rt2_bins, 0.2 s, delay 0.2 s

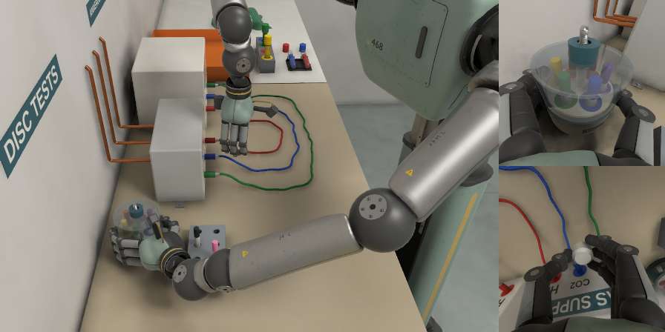R 380 -221 110, 2 0 -100, 61 79 1, 27, tips 0 -22 145, 23 14 145, 0 22 147, -23 15 146. L 668 -108 37, 19 -95 -25, -98 -20 -1, 95, tips 0 54 146, 23 -56 147, 0 -58 147, -23 -59 147. Base. Camera 778 644 790, -35 -70 -62, -90 44 2

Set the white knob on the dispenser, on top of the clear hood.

0 157 139 146 129 127 145 232 128 128 128 128 128 128 128 128 128 128 129 128 128 128 128 128 128 128 94 128 128 128 128 128 128 128 128 128 128 128 128 128 128 128
